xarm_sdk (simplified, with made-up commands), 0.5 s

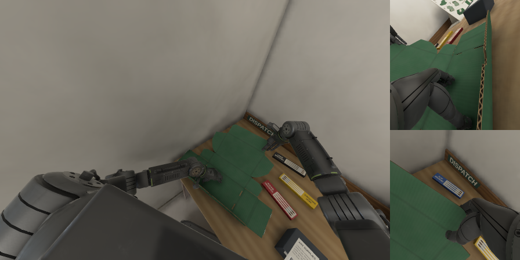R 614 -155 170, -37 32 -87, 86 -24 -46, 22, tips 12 22 104, 18 57 105, 4 56 105, -10 57 102, -24 59 92. L 393 46 13, -1 -4 -100, -45 89 -3, 81, tips 12 7 102, 18 -89 104, 4 -87 105, -11 -90 102, -24 -88 86. Base. Head 24 49. Camera 123 30 758, 59 26 -76, 40 -92 0
right.set_servo_cartesian([614.1, -155.2, 170.2, -152.3, -10.7, 68.6])
right.set_gripper_position(231)
right.move_thumb(12.4, 22.0, 104.4)
right.move_index(17.9, 56.5, 105.4)
right.move_middle(3.8, 56.5, 105.2)
right.move_ring(-10.3, 57.1, 102.3)
right.move_little(-23.6, 59.0, 91.8)
left.set_servo_cartesian([393.1, 45.6, 13.4, -178.1, -1.4, -153.0])
left.set_gripper_position(850)
left.move_thumb(11.7, 7.4, 102.3)
left.move_index(17.7, -89.0, 104.3)
left.move_middle(4.3, -86.8, 105.3)
left.move_ring(-10.6, -90.1, 102.1)
left.move_little(-23.7, -87.9, 85.8)
base.move(0.0, 0.0, 0.0)
head.move(23.5, 49.5)

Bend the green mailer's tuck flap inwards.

right.set_servo_cartesian([625.3, -120.5, 170.8, -169.7, -11.9, 72.0])
right.move_thumb(12.6, 21.7, 104.4)
right.move_index(18.1, 56.4, 105.5)
right.move_middle(3.9, 56.1, 104.4)
right.move_ring(-10.3, 57.1, 102.2)
right.move_little(-23.6, 59.2, 91.8)
left.set_servo_cartesian([392.0, 47.5, 7.4, -179.1, -1.8, -153.4])
left.set_gripper_position(848)
left.move_thumb(11.3, 6.3, 102.8)
left.move_middle(4.3, -84.3, 107.4)
base.move(-0.1, -0.1, 0.0)
